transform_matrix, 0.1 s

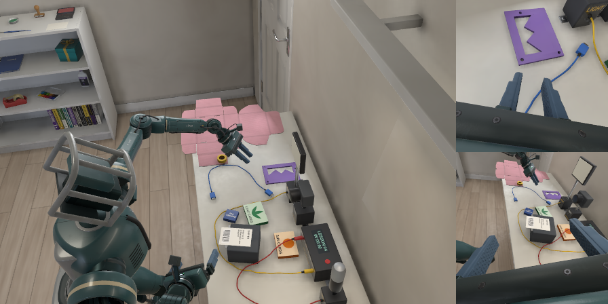R 313 -137 301, 31 87 -39, 91 -14 40, 110. L 564 486 68, 63 -33 -70, -48 -88 -2, 30. Base. Camera 377 -829 1342, 6 73 -68, 99 -14 -7
right matrix: -0.289 0.906 0.308 0.313 0.479 -0.142 0.866 -0.137 0.829 0.398 -0.393 0.301; gripper: 0.110
left matrix: 0.613 -0.475 0.631 0.564 -0.346 -0.880 -0.326 0.486 0.710 -0.018 -0.704 0.068; gripper: 0.030
base: 0.000 0.000 0.000

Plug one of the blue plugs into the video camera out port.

left matrix: 0.554 -0.606 0.571 0.579 -0.434 -0.795 -0.424 0.440 0.711 -0.013 -0.704 0.072; gripper: 0.042
